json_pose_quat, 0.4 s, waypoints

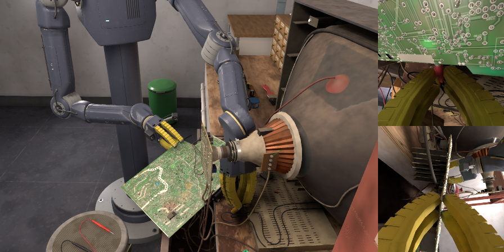R 538 33 55, 96 27 -8, 15 -26 96, 1. L 840 79 30, 34 -11 -93, -3 99 -13, 6. Camera 1323 -325 685, -75 38 -54, 45 89 0
{"right": {"position": [0.538, 0.033, 0.055], "rotation": [0.328, 0.523, 0.515, 0.595], "gripper": 0.001}, "left": {"position": [0.840, 0.079, 0.030], "rotation": [0.173, -0.025, 0.983, -0.060], "gripper": 0.006}}

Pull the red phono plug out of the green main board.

{"right": {"position": [0.539, 0.031, 0.058], "rotation": [0.323, 0.523, 0.519, 0.594], "gripper": 0.000}, "left": {"position": [0.839, 0.080, 0.025], "rotation": [0.172, -0.027, 0.983, -0.054], "gripper": 0.023}}
